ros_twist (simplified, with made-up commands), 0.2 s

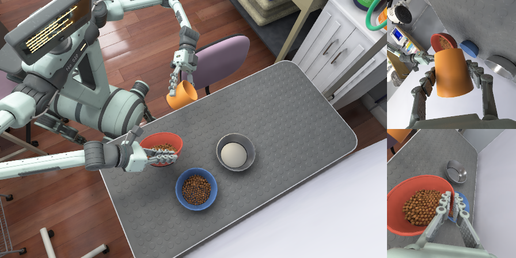R 595 -217 1017, 63 44 -64, 76 -53 38, 6. L 538 10 1005, 24 -95 -21, 53 31 -79, 72. Camera 734 -392 1779, -13 35 -93, 93 37 1

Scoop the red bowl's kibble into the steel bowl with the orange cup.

right_twist: {linear: {x: 0.045, y: 0.053, z: 0.043}, angular: {x: -0.55, y: -0.34, z: 0.28}}
right_gripper: {position: 0.000}
left_twist: {linear: {x: -0.019, y: -0.006, z: 0.035}, angular: {x: -0.44, y: 0.61, z: 0.16}}
left_gripper: {position: 0.067}
